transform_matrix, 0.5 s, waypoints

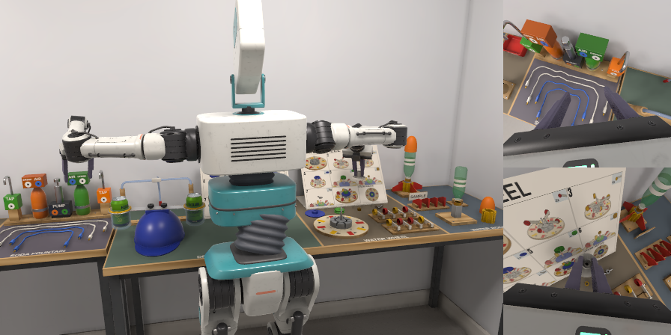R 503 -633 167, 41 -32 -86, -60 -80 0, 20. L 548 627 235, 39 17 -91, 40 -92 0, 84. Base. Camera -1192 276 693, 94 -21 -26, -22 -97 -1
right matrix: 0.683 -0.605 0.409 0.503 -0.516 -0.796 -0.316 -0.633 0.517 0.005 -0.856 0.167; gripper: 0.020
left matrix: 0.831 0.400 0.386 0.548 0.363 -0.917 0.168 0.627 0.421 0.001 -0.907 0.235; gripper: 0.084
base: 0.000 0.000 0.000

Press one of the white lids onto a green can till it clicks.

right matrix: 0.843 -0.180 0.507 0.546 -0.152 -0.984 -0.096 -0.441 0.516 0.004 -0.857 0.211; gripper: 0.000
